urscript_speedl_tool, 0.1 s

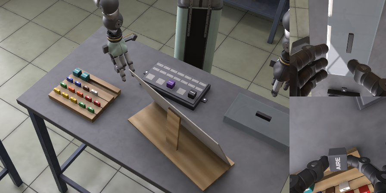R -121 1104 1131, 3 100 -2, 58 -3 -82, 22, tips 0 -20 144, 23 78 145, 0 19 146, -23 78 145. L 478 1020 919, 4 100 6, -54 7 -84, 29, tips 0 24 145, 23 -23 147, 0 -23 147, -23 -23 147. Base. Camera 2075, -1 76 66, 100 1 0

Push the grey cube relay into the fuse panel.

speedl(in_tool([0.075, 0.067, 0.000, 0.00, 0.02, -1.04]), a=5) # right
rq_move(242) # right
set_thumb([0.000, 0.000, 0.000]) # right
set_index([0.000, 0.000, 0.000]) # right
set_middle([0.000, 0.000, 0.000]) # right
set_ring([0.000, 0.000, 0.000]) # right
speedl(in_tool([0.004, -0.001, 0.001, 0.00, 0.00, 0.00]), a=5) # left
rq_move(195) # left
set_thumb([0.000, 0.000, 0.000]) # left
set_index([0.000, 0.000, 0.000]) # left
set_middle([0.000, 0.000, 0.000]) # left
set_ring([0.000, 0.000, 0.000]) # left
set_base([0.000, 0.000, 0.00])
